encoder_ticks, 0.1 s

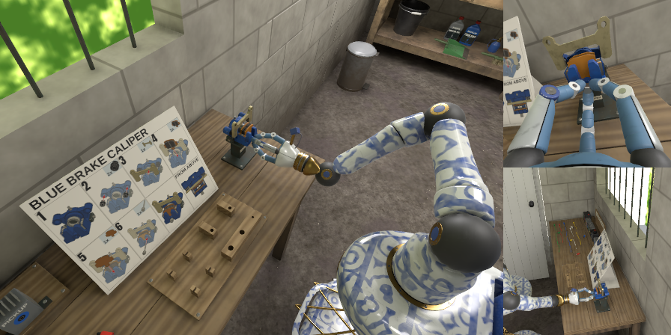R joints 78 81 52 122 -43 -55 91, 614 -168 109, 100 -1 -1, -1 -70 -71, 7, tips 0 -11 146, 11 5 147, -9 7 146. Torso joints 519. Base. Camera 299 450 786, 30 -58 -76, -85 -52 5
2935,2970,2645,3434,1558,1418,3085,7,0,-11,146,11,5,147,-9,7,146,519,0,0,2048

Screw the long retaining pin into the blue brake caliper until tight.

2994,3058,2712,3429,1559,1497,3292,0,-2,5,138,-10,-5,134,7,-3,136,519,0,0,2048
